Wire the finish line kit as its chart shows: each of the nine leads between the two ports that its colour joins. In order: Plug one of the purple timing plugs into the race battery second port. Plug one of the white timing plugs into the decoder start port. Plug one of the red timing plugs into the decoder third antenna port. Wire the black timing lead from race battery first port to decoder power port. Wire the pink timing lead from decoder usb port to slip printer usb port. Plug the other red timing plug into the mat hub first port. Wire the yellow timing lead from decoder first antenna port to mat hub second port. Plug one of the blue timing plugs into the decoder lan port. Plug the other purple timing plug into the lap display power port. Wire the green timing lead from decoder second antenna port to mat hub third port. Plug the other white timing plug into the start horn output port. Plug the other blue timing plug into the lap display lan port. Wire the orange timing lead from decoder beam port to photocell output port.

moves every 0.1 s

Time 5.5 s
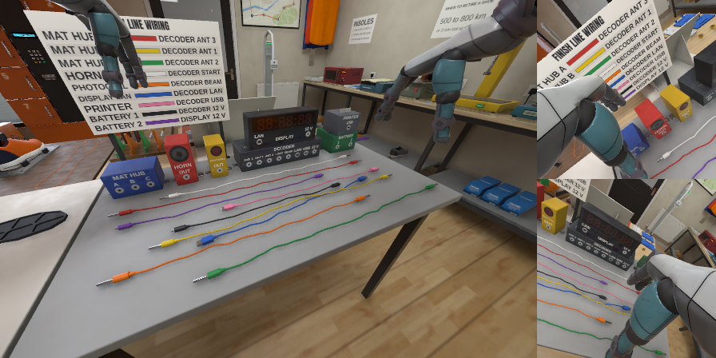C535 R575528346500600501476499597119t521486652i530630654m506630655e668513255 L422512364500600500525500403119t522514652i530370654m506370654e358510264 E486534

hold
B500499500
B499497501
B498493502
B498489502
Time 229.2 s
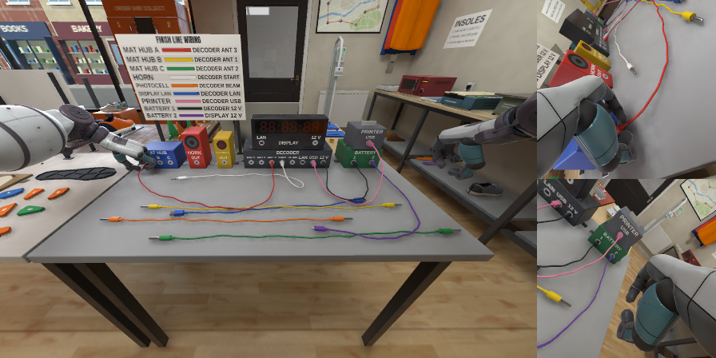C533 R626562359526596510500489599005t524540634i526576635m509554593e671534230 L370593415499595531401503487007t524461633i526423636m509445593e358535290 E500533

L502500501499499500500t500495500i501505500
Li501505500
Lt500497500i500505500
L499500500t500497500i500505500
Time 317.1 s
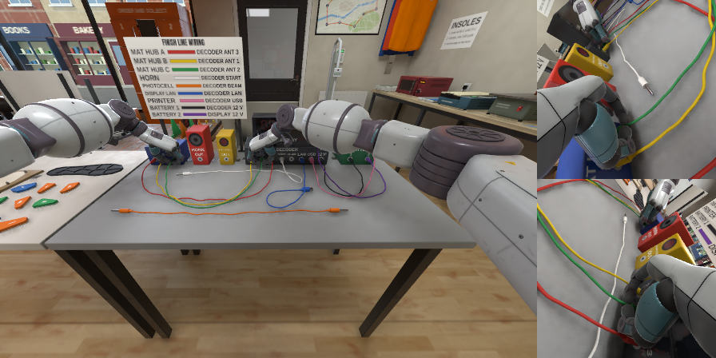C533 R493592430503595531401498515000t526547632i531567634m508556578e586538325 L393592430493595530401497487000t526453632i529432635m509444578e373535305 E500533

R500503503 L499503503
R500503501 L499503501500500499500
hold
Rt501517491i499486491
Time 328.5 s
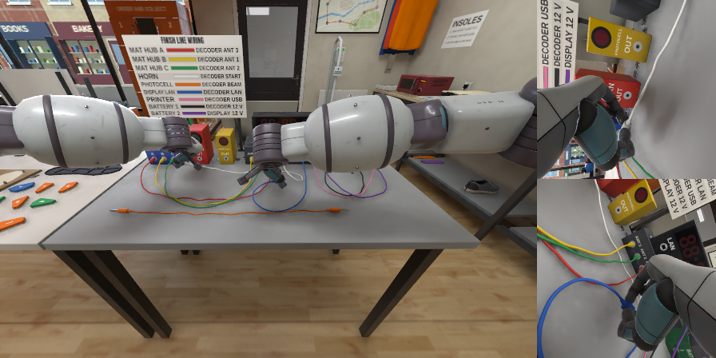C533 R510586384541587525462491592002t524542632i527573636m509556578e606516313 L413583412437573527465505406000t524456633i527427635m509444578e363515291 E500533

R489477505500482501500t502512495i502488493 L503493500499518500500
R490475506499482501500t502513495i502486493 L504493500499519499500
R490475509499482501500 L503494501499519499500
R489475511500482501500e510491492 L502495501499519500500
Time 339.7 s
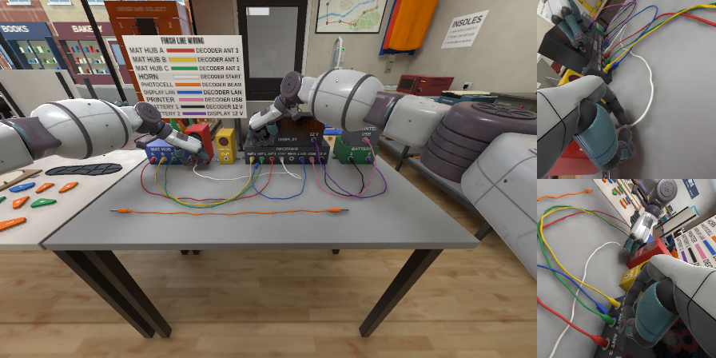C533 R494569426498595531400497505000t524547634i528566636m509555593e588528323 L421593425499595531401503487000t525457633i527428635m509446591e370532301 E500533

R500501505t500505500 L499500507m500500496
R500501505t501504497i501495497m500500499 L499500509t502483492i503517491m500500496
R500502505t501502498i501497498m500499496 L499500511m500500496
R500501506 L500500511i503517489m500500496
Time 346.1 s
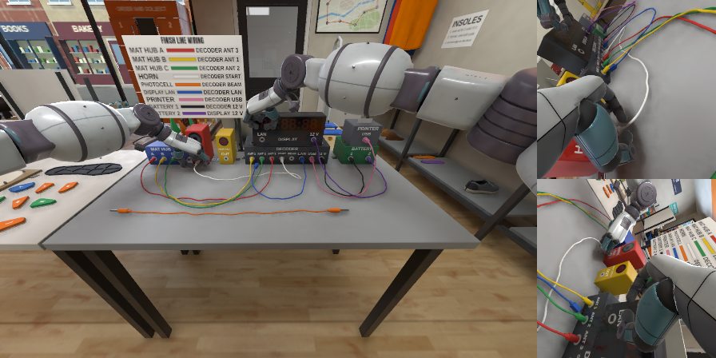C533 R494552425502585552401493515006t524539633i527577635m509554593e599516317 L422593422499595530401504487007t525461633i526422635m509446592e367532299 E500533

L500500501t499495500i500505500
Li501505500
Lt500496500i501505500
Li500505500
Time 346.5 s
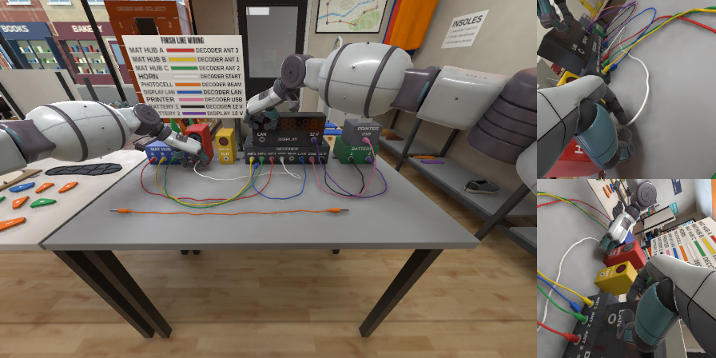C533 R494552425502585552401493515006t524539633i527577635m509554593e599516317 L422593422499595530401504487000t524456633i527428636m509446592e368532299 E500533

L499498501t500497500i500505500
L498498502t500497500i500502500
L499498503t501498498i501503498
L500499506t501491495i502510494m500500497
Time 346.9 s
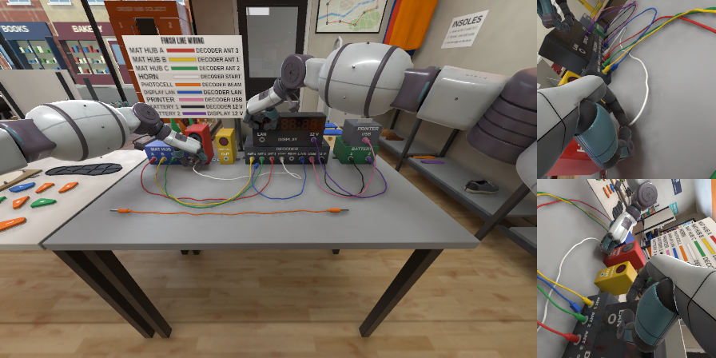C533 R494551425502585552401493515006t524539633i527577635m509554593e599516317 L421593423499595530401504487000t524454633i527432636m509446592e368532299 E500533

L500500509t502484492i503516491m500501496
L500501511t502483491i503517490m500500496
L500501512m500500496
L500501511m500500496e510498508
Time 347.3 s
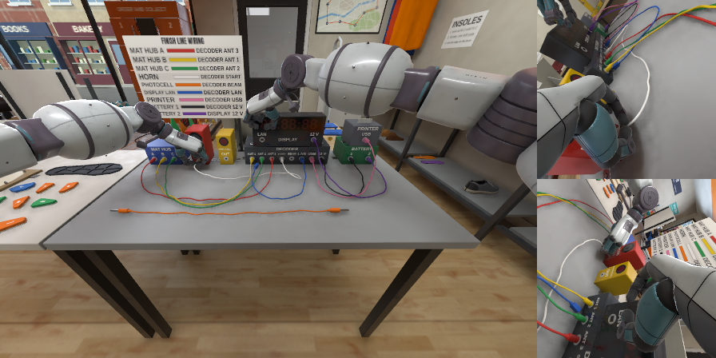C533 R494551425502585552401493515006t524539633i527577635m509554593e599516317 L422592426499595530401504487000t526453632i529434635m509446588e371533302 E500533

L499501513m500500496
L500502515m500500496
L500503514
L499501510m500500496
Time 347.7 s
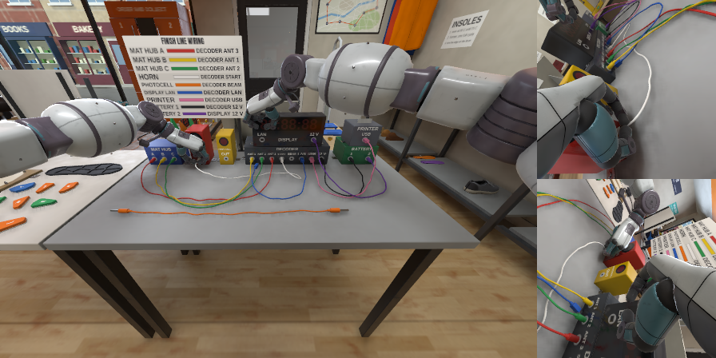C533 R494551425502585552401493515006t524539633i527577635m509554593e599516317 L422592429499595530401504487000t527453632i529434634m509446583e374533305 E500533

L499501509
L499502510
L499502509500500500500m500498498
L499502506
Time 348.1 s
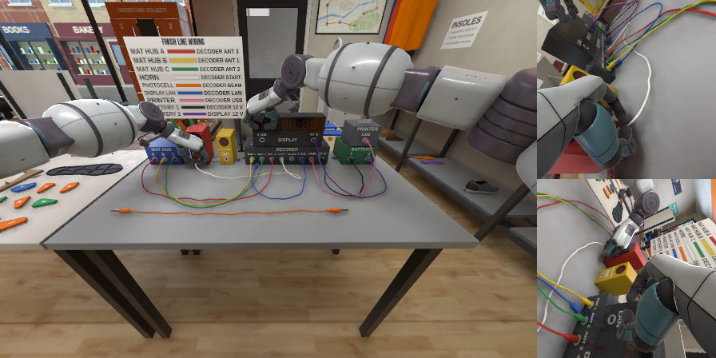C533 R494551425502585552401493515006t524539633i527577635m509554593e599516318 L422592429500595530401504487000t527453632i529434634m509445579e374533305 E500533

L499502503
L499502502
hold
hold
L500502502
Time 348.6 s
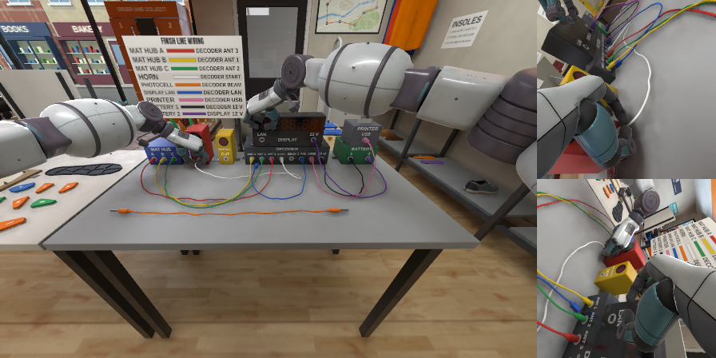C533 R494551425502585552401493515006t524539633i527577635m509554593e599516317 L422592428499595530401504487000t526453632i529434635m509444578e373533304 E500533

L499502501t500489495i501510494m500501503
L499501501t499498498i500500498m500502509
L499500500t498505501i498493501m500501508
L500496500t498506501i498492501m500501510
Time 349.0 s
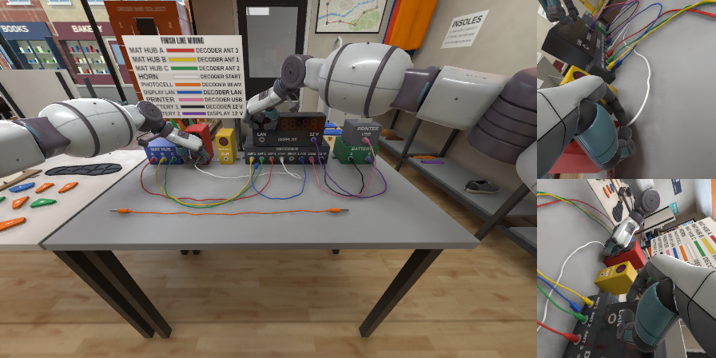C533 R494552425502585552401493515006t524539633i527577635m509554593e599516317 L421592428499595530401504487000t525455632i528429635m509446587e373533304 E500533

L500490499t498503501i498495501m499500507
L500483499503500500500t499503501i498494501
L500479499505500500500t500503500i499496500e491488490
L500477498509500500500
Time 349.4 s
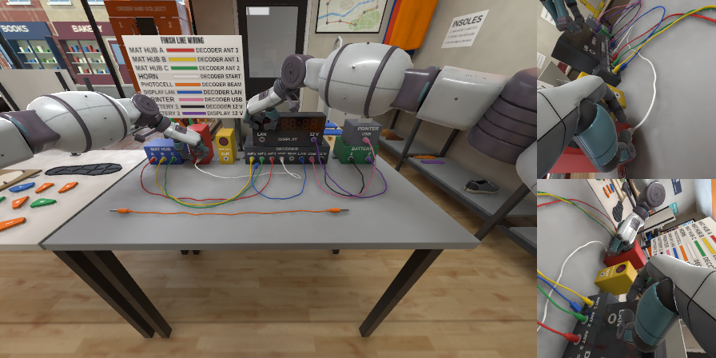C533 R494552425502585552401493515006t524539633i527577635m509554593e599516317 L421585428499594535401504487006t524460633i526422636m508446593e371530302 E500533

L501477496511500500500i500500499
L499479493513499500500
L500480493513499499500
L500487495509500499500
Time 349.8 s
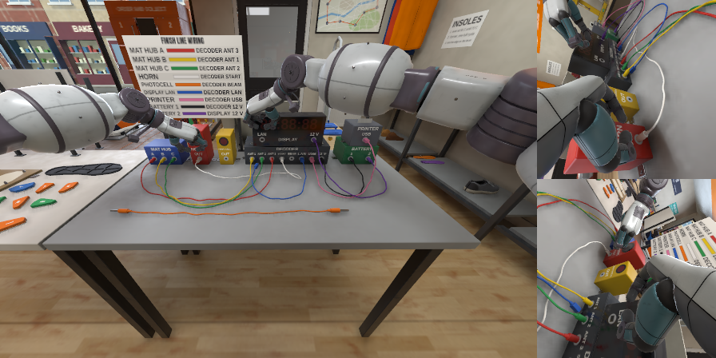C533 R494552425502585552401493515006t524539633i527577635m509554593e599516317 L422576426499586551401507487007t524461633i526423635m508446593e362528293 E500533

L500495498
hold
hold
hold
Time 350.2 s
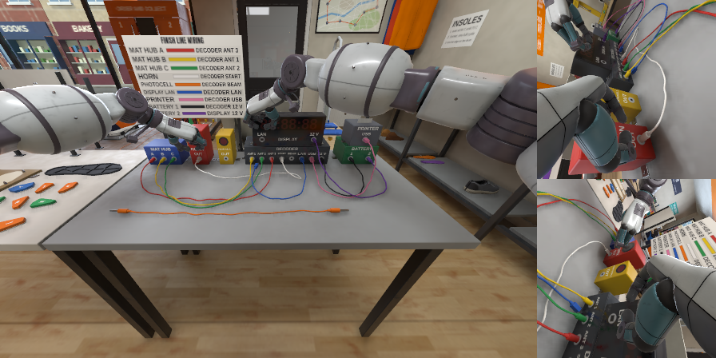C533 R494552425502585552401493515006t524539633i527577635m509554593e599516317 L421575426499585553401507487007t524461633i526423635m508446593e360528291 E500533

R499499489t500502500i500499500
R499499477
R499500465500498500500t501506498i501495498m500500498
R499503459499494500500t500502500i500498500m500500501e523497488
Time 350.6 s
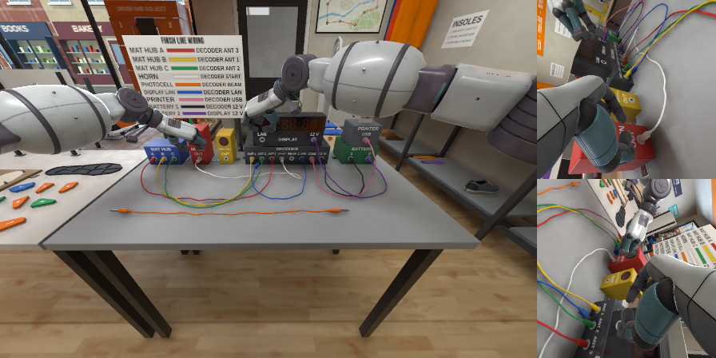C533 R493552414501585552401493513001t524543632i527574634m509555592e604515314 L421575426499585553401507487007t524461633i526423635m508446593e360528292 E500533

R497507459497489500500t500503499i500497499m500500499
R495510463496484499500t500498501i500501501m500500501
R493516470495482499500t500501500i500498500
R490520476495481500500t500499501i500501501
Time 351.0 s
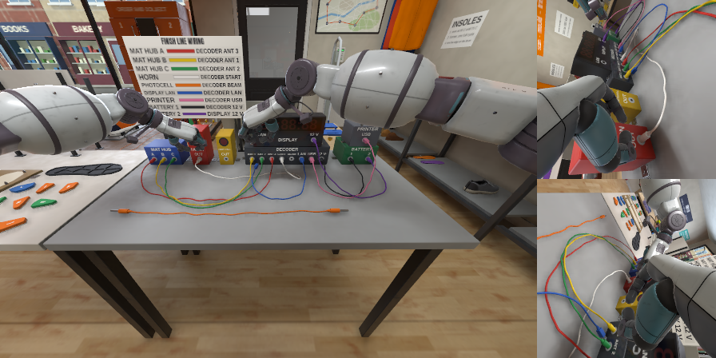C533 R491557400491587548401494491000t524543632i527573635m509554592e610520312 L421575426499585553401507487007t524461633i526423635m508446593e360528292 E500533

R489524482494481500500t500499501e493525508
R490526486494481500500
R491528490495481499500
R492532493495482499500
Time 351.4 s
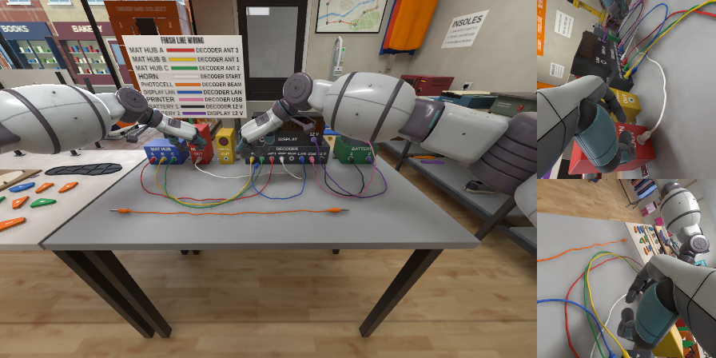C533 R486568393480590538407494465002t524542633i527574635m509554593e607531315 L421575426499585553401507487007t524461633i526423635m508446593e360528292 E500533

R494534495495482500500e482527510
R496535496495483500500e482524509
R498529499497488499500e486519506
R498524499498494499500e491514504
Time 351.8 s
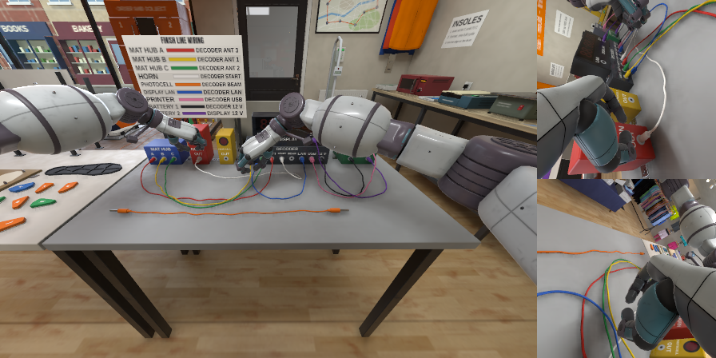C533 R485581392473592528416492447002t524542633i527575635m509554593e601541318 L421575426499585553401507487007t524461633i526423635m508446593e360528291 E500533

R499512500
R500505499500499500500
hold
R500500500
R500501500
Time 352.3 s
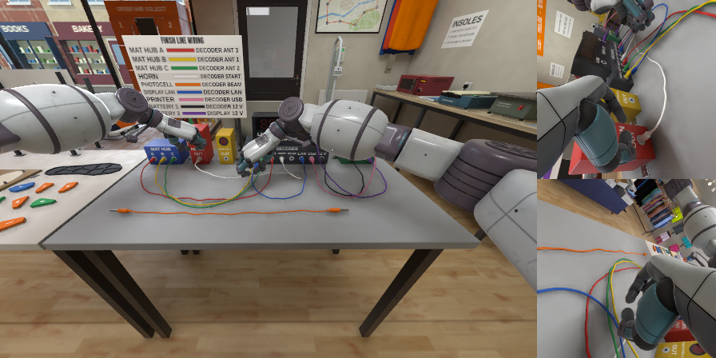C533 R484583391473592527416492446002t524542633i527575635m509554593e600543319 L421575426499585553401507487007t524461633i526423635m508446593e360528292 E500533

R502507494500501500500
R504514488501502501500
R506522486502503502500
R505527488503503502500e519512490
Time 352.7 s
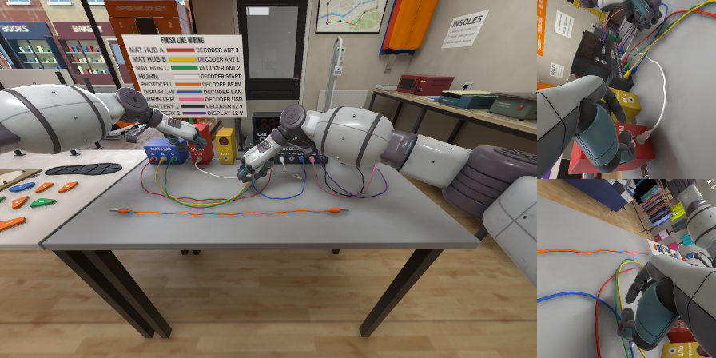C533 R486589388473592530415491448002t524542633i527575635m509554593e605547317 L421575426499585553401507487007t524461633i526423635m508446593e360528292 E500533

R503527492502502501500
R501520496501501501500
R500512498
hold
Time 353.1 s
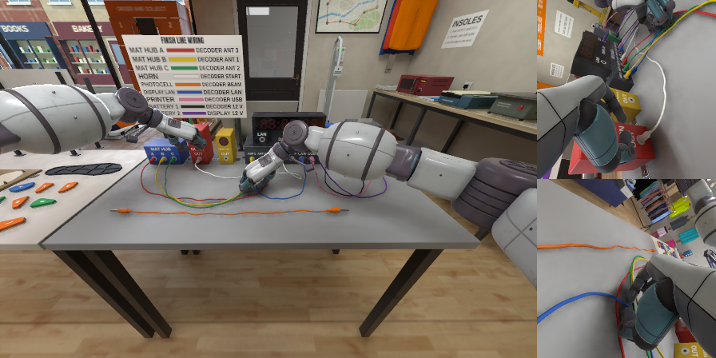C533 R486597386472590532414491450002t524542633i527574635m509554593e609550314 L421575426499585553401507487007t524461633i526423635m508446593e361528292 E500533

hold
Rt501501501i500499501
Rt500504501i500496501
hold
Rt500504500i500495500
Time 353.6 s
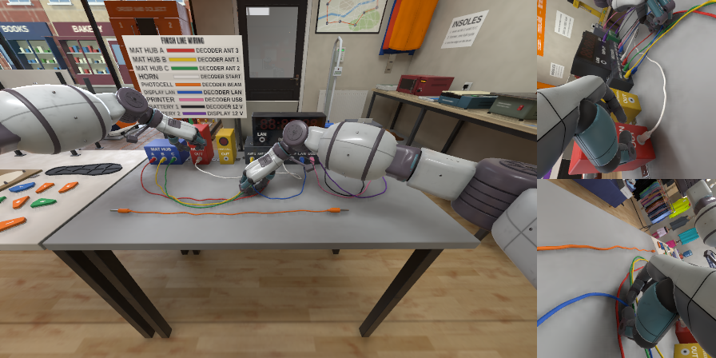C533 R486597385472590532414491450000t524545634i527572636m509554593e608550315 L421575426499585553401507487007t524461633i526423635m508446593e361528292 E500533

Rt501504500i501495500
Rt501504500i501495500
Rt500504500i500495500
Rt500504500i500495500
Rt500505499i501495499
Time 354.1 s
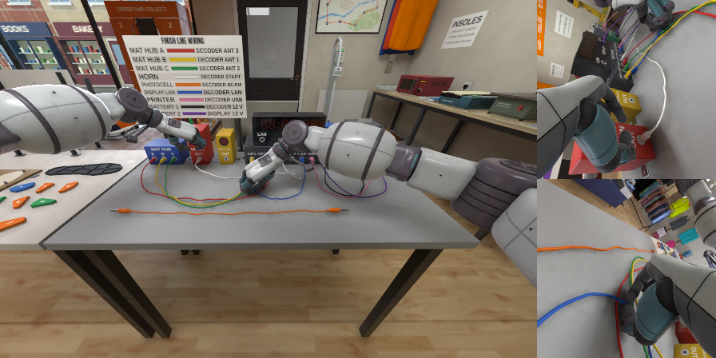C533 R486596385472590532414491450000t524550635i527569636m509554593e608550315 L421575426499585553401507487007t524461633i526423635m508446593e361528292 E500533

Rt501503498i501497499
Rt501507495i501493496m500500497
R502503502t502510494i502489494m500499496
R502493502t501510494
R501480503m500500496e500487501
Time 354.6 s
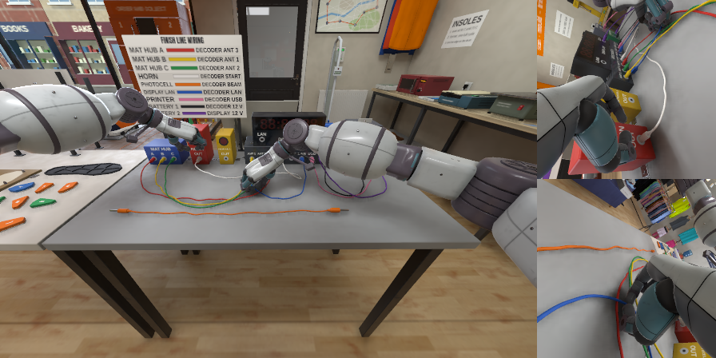C533 R487595386472591532414491450000t524550634i527568635m509554589e608550314 L421575426499585553401507487007t524461633i526423635m508446593e360528291 E500533

R500467505t501509495i502491496m500500496
R499462506t500506497i501494498m500500496
R499461509t500505497i500495498m500500496e493481504
R499462511t500505497i500495498m500500496e492480504
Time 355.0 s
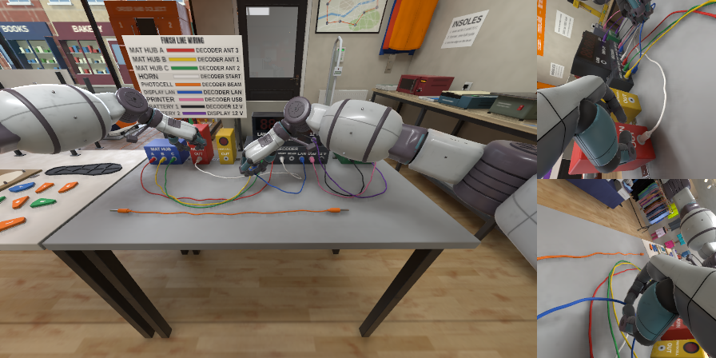C533 R487579389472590532414491450000t524549634i527568636m509554583e607543316 L421575426499585553401507487007t524461633i526423635m508446593e360528292 E500533

R500462513m500500496e491480504
R500463513m500501497e489482505
R501462513m500501498e488481505 Le501496500
R500462512m500501498e488481504
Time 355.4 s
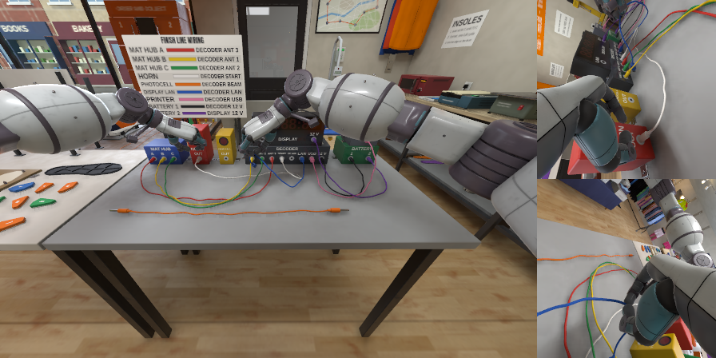C533 R487563394472591532414491449000t524549634i527567636m509555580e602535318 L421575426499585552401507487007t524461633i526423635m508446593e361528292 E500533

R501461510m500501499e488480504
R504463507e492481502
R512466501e503483497
R521471496
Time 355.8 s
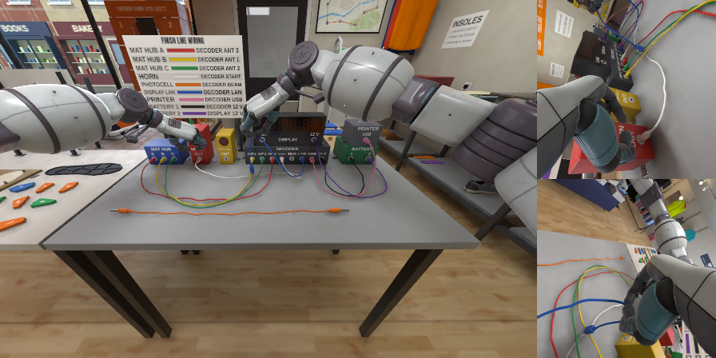C533 R490548396472591532414491449000t524549634i527567636m509556579e600527318 L421575426499585552401507487007t524461633i526423635m508446593e361527292 E500533

R530480490
R535488487
R537496485e532500483
R536499484t501507496i501494497e532500482
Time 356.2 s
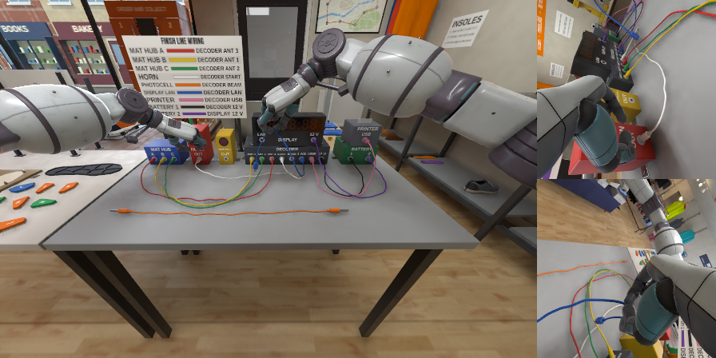C533 R504544390472590533414492450000t524549634i527567636m509556579e611526313 L421576426499585553401507487007t524461633i526423635m508446593e360527292 E500533

R536500484t501508496i501493497e531503482
R536502484t501507496i501494497e530506481
R535502484t501508496i502493497e528505481
R533501484t501509495i502493496e526504481
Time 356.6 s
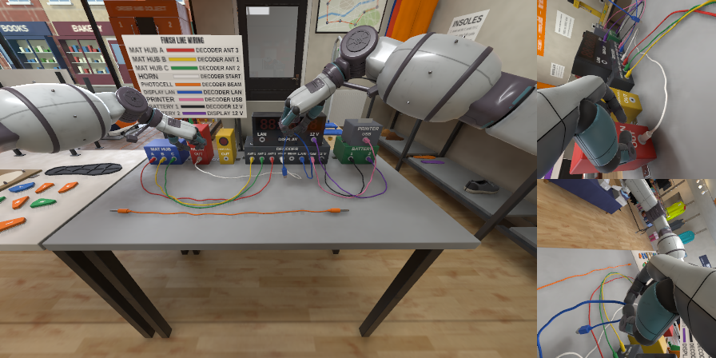C533 R519544383472590533414492450000t525550634i528567635m509556579e624527304 L421575426499585553401507487007t524461633i526423635m508446593e361527291 E500533

R528504486t501508496e522504483
R520502491t500507496i500494497
R509501496t500506497i500495498m500500499
R503501499t500505497i500496498
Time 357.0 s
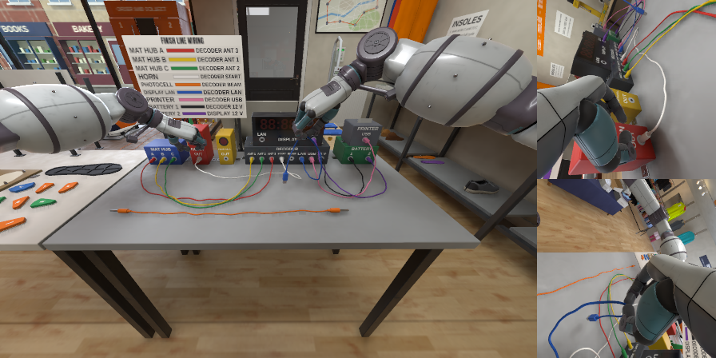C533 R526545380472590532414491449000t525550634i528567635m509556578e631529299 L421575426499585553401507487007t524461633i526423635m508446593e360527292 E500533

hold
hold
hold
hold
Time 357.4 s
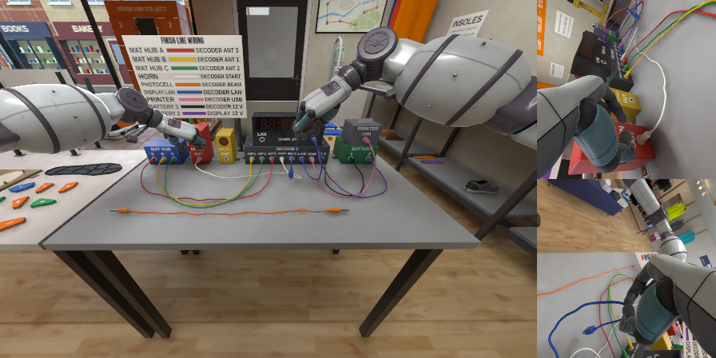C533 R527545380472591532414491449000t525549634i528567635m509556578e631529299 L421575426499585553401507487007t524461633i526423635m508446593e361527292 E500533

R500500501
R500501501m500500501
hold
hold
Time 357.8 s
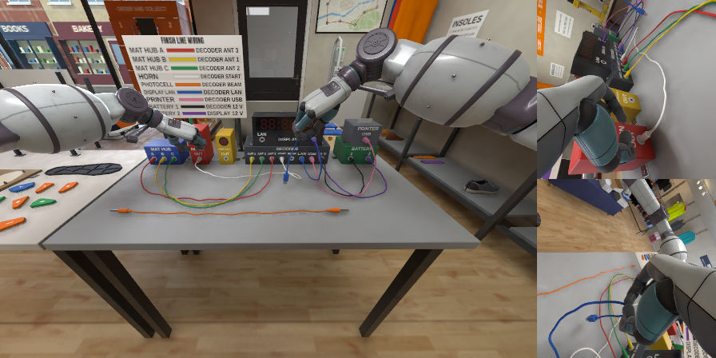C533 R527545380472591532414491449000t525549634i528567635m509556579e631529299 L421575426499585553401507487007t524461633i526423635m508446593e361527292 E500533

hold
hold
hold
hold
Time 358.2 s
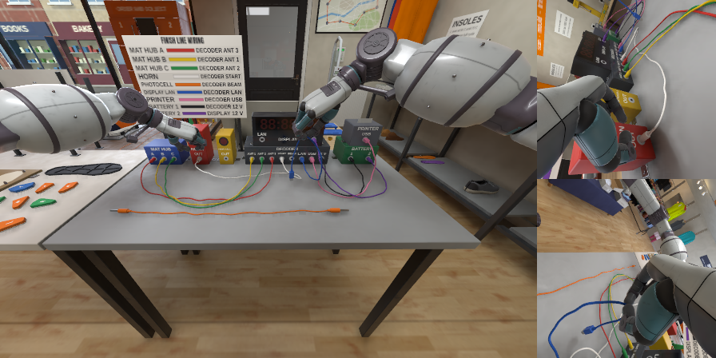C533 R527545380472591532414491449000t525549634i528567635m509556579e631529299 L421575426499585553401507487007t524461633i526423635m508446593e361527292 E500533

hold
hold
hold
hold
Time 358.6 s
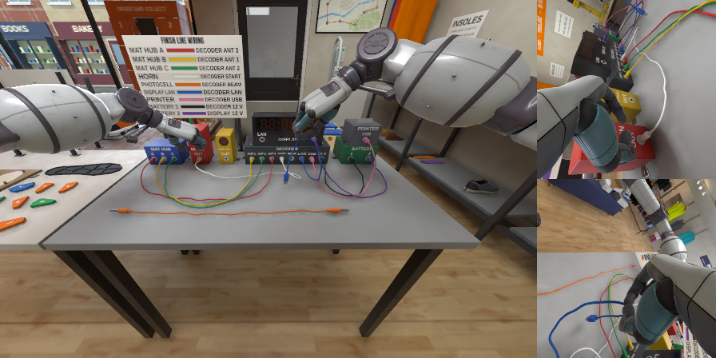C533 R527545380472591532414491449000t525549634i528567635m509556579e631529299 L421575426499585553401507487007t524461633i526423635m508446593e361527292 E500533

hold
hold
hold
hold
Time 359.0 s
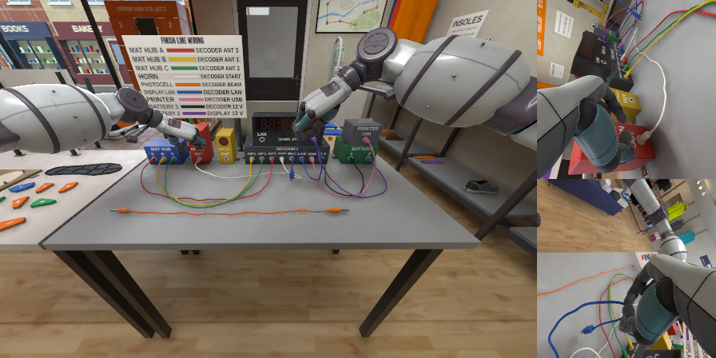C533 R527545380472591532414491449000t525549634i528567635m509556579e631529299 L421575426499585553401507487007t524461633i526423635m508446593e361527292 E500533

hold
hold
hold
hold
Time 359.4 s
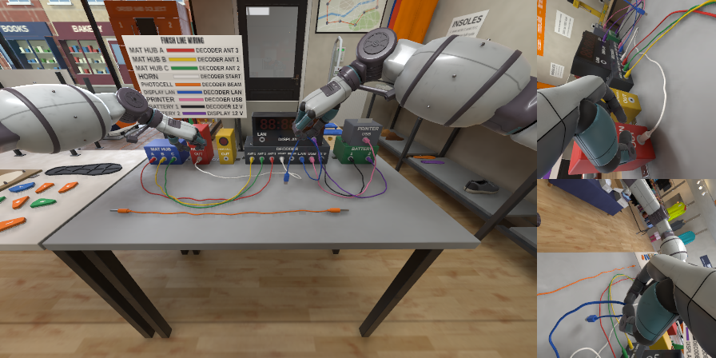C533 R527545380472591532414491449000t525549634i528567635m509556579e631529299 L421575426499585553401507487007t524461633i526423635m508446593e361527292 E500533

hold
hold
hold
hold
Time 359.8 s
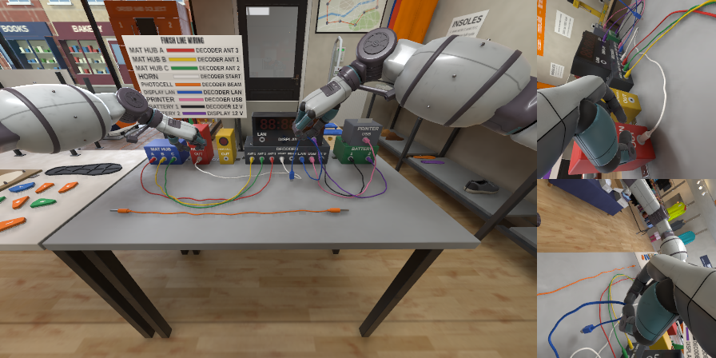C533 R527545380472591532414491449000t525549634i528567635m509556579e631529299 L421575426499585553401507487007t524461633i526423635m508446593e361527292 E500533

hold
hold
hold
hold
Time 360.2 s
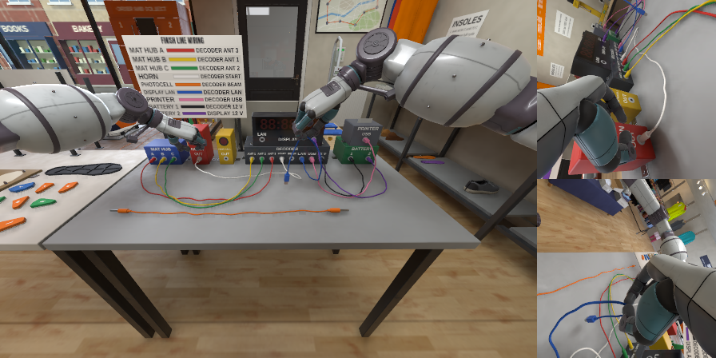C533 R527545380472591532414491449000t525549634i528567635m509556579e631529299 L421575426499585553401507487007t524461633i526423635m508446593e361527292 E500533

hold
hold
hold
hold
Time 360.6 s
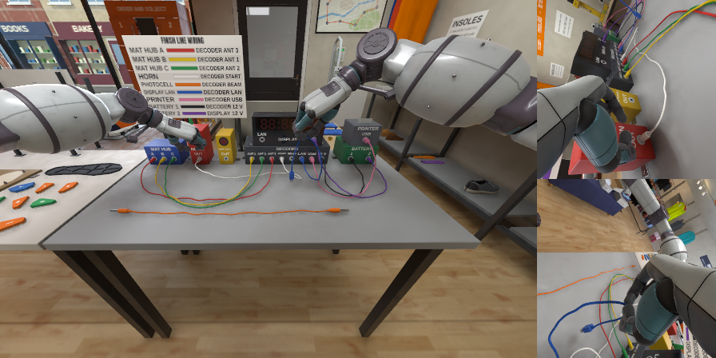C533 R527545380472591532414491449000t525549634i528567635m509556579e631529299 L421575426499585553401507487007t524461633i526423635m508446593e361527292 E500533

hold
hold
hold
hold
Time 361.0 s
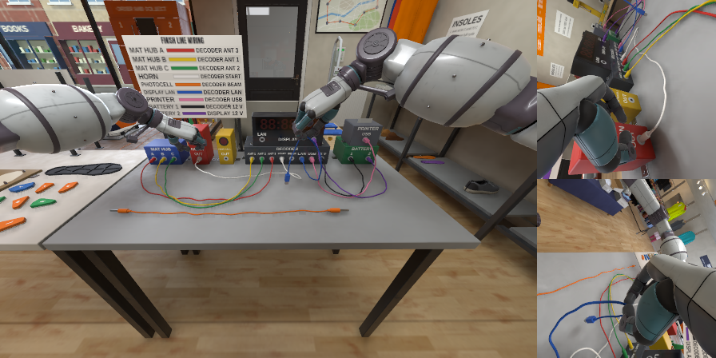C533 R527545380472591532414491449000t525549634i528567635m509556579e631529299 L421575426499585553401507487007t524461633i526423635m508446593e361527292 E500533

hold
hold
hold
hold
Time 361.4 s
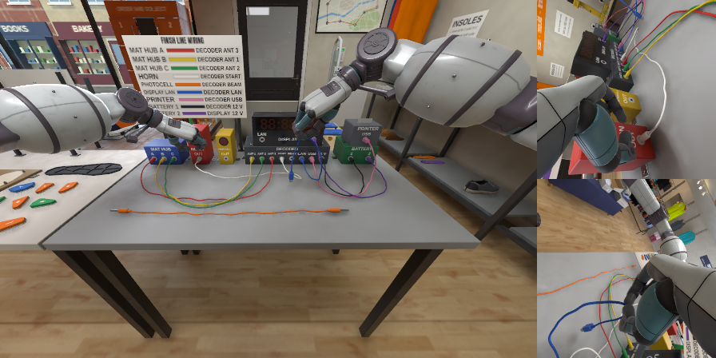C533 R527545380472591532414491449000t525549634i528567635m509556579e631529299 L421575426499585553401507487007t524461633i526423635m508446593e361527292 E500533

hold
R495503508
R490507516
R486512519
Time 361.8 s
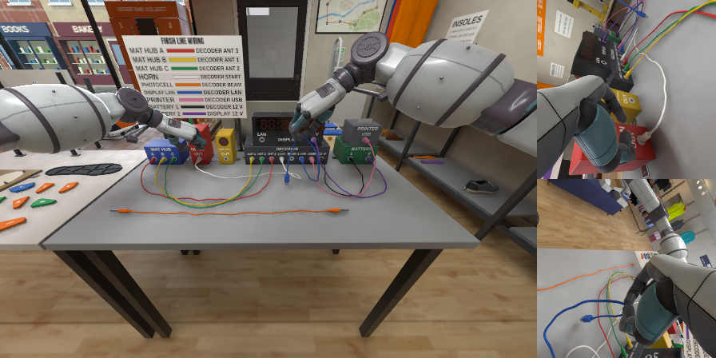C533 R524547384472591532414491449000t525549634i528567635m509556579e628529301 L421575426499585553401507487007t524461633i526423635m508446593e360527292 E500533

R485515517
R487518505e494503505
R489519493
R491516483t501506497i501495498
